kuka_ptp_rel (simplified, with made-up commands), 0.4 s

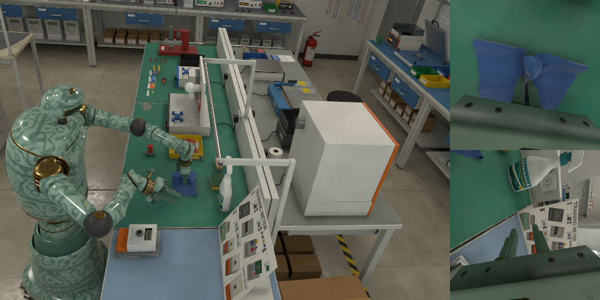R joints 99 53 -98 130 48 -90 27, 575 -200 970, 87 0 -50, 50 -2 87, 30. L joints 83 9 -72 53 101 -109 74, 628 90 814, 1 -1 -100, -4 -100 1, 4. Torso joints 247. Base. Camera 533 -1404 2107, 15 80 -58, 99 -12 9

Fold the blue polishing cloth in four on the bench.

R: PTP_REL {A1 -0.01, A2 0.07, A3 0.00, A4 0.12, A5 -0.03, A6 -0.06, A7 0.06}
L: PTP_REL {A1 1.47, A2 0.57, A3 0.10, A4 1.75, A5 1.76, A6 -2.45, A7 2.22}
L: GRIP(0.0)
